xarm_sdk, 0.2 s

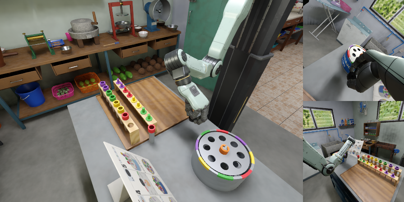R 471 246 153, 0 -1 -100, -26 96 -1, 26, tips 20 33 149, 31 77 150, 8 79 150, -13 52 67. Camera 840 595 648, -32 -69 -65, -90 43 0
arm.set_servo_cartesian([470.7, 246.1, 152.5, -179.4, -0.3, -164.7])
arm.set_gripper_position(193)
arm.move_thumb(19.9, 32.8, 148.7)
arm.move_index(31.2, 77.1, 149.5)
arm.move_middle(7.5, 79.0, 149.6)
arm.move_ring(-13.4, 52.0, 67.3)

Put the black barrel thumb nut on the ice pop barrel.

arm.set_servo_cartesian([465.4, 295.5, 165.4, -180.1, -0.2, -158.7])
arm.set_gripper_position(84)
arm.move_thumb(20.9, 52.8, 142.7)
arm.move_index(29.7, 69.5, 148.0)
arm.move_middle(7.2, 69.8, 147.0)
arm.move_ring(-13.4, 52.1, 67.4)
